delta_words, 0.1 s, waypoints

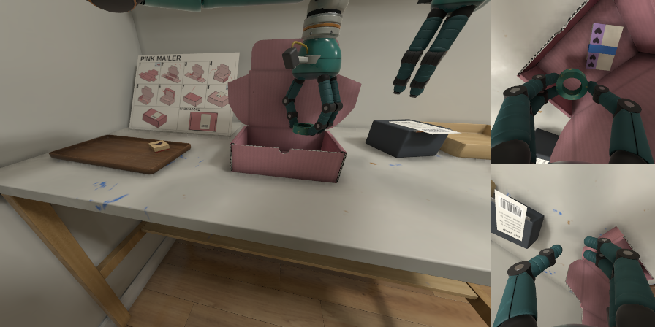R 291 8 314, 4 98 20, -79 15 -60, 32, tips 0 -25 146, 12 24 146, -12 24 146. L 127 91 351, 0 100 -1, -57 0 82, 40, tips 0 29 145, 12 -29 146, -12 -28 146. Base. Head 12 28. Camera 988, 0 47 88, 100 0 0

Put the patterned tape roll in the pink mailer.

R down 1 tipaway 0 open 1t500500500i500500500m500500500 L down 40 away 10 tipaway 0 close 15t500487496i500511497m500509498 B500500500 E504498
